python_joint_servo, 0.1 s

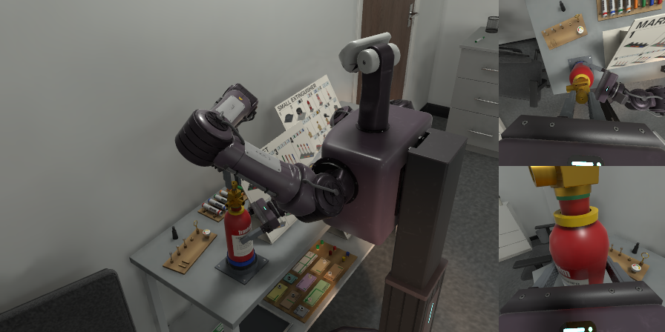R joints 63 30 -113 114 20 -28 -121, 400 151 150, 47 82 -34, 87 -49 0, 83. L joints 143 38 -121 121 -73 36 153, 402 152 334, 1 -1 -100, -25 -97 0, 23. Torso joints 725. Base. Camera -350 924 1084, 56 -63 -54, -77 -63 -7
right.servo_j([1.103, 0.517, -1.973, 1.996, 0.354, -0.495, -2.119])
right.gripper.move(0.083)
left.servo_j([2.499, 0.662, -2.109, 2.112, -1.271, 0.630, 2.673])
left.gripper.move(0.023)
torso.move(0.725)
base.move(0.000, 0.000, 0.000)

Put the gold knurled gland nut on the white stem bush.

right.gripper.move(0.077)
left.servo_j([2.493, 0.664, -2.112, 2.113, -1.267, 0.622, 2.674])
left.gripper.move(0.013)
